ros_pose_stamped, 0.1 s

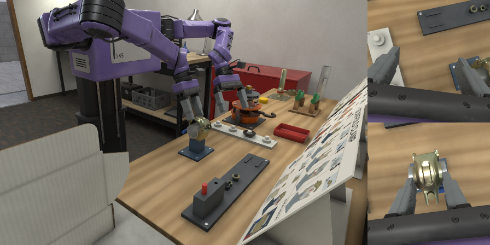R 423 25 145, 46 -4 -89, 1 -100 5, 46. L 506 161 160, 53 -25 -81, -43 -91 0, 94. Base. Camera 886 -646 460, -56 73 -39, 79 62 4
right_pose: {position: {x: 0.4233, y: 0.0249, z: 0.1454}, orientation: {x: 0.972, y: 0.008, z: 0.235, w: 0.022}}
right_gripper: {position: 0.0457}
left_pose: {position: {x: 0.5062, y: 0.1611, z: 0.1605}, orientation: {x: 0.928, y: -0.207, z: 0.302, w: 0.069}}
left_gripper: {position: 0.0940}
base: {forward: 0.0000, left: 0.0000, turn_left: 0.000}

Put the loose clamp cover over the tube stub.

right_pose: {position: {x: 0.4239, y: 0.0237, z: 0.1403}, orientation: {x: 0.972, y: -0.006, z: 0.233, w: 0.002}}
right_gripper: {position: 0.0355}
left_pose: {position: {x: 0.5062, y: 0.1610, z: 0.1604}, orientation: {x: 0.928, y: -0.207, z: 0.302, w: 0.069}}
base: {forward: -0.0002, left: 0.0000, turn_left: 0.000}
